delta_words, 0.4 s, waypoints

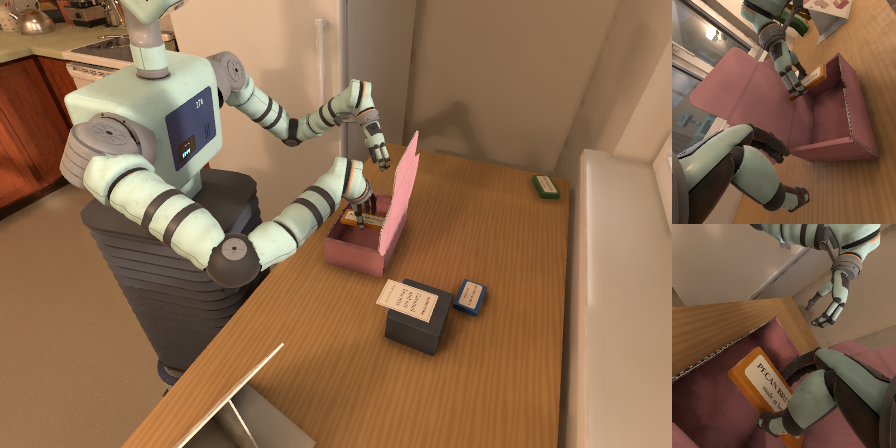R 65 598 753, 16 98 -6, 38 0 93, 45, tips 13 9 104, 18 66 105, 4 67 105. L 113 565 965, 20 98 -5, -35 12 93, 44, tips 13 -11 104, 18 -68 105, 4 -67 105. Base. Camera 1497, -1 63 77, 100 2 0

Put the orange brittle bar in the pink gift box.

R down 42 close 15t501517497i500489498m499494498 L right 0 close 1t500500500i500500500m500501500 B500500500
